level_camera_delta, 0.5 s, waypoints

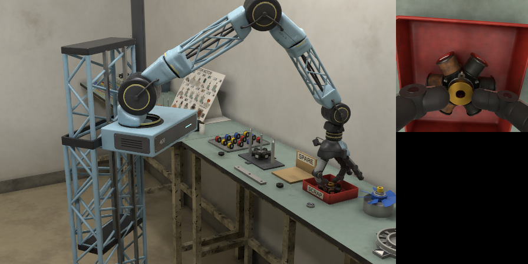R 496 750 1763, 1 100 0, 89 -1 46, 23, tips 0 -26 158, 30 122 160, 0 21 160, -30 122 159. Base. Camera 793, 0 30 96, 100 1 0

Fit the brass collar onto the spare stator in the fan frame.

R500400500500501499485t500504498i500488508m500496498r500485510 B500500500
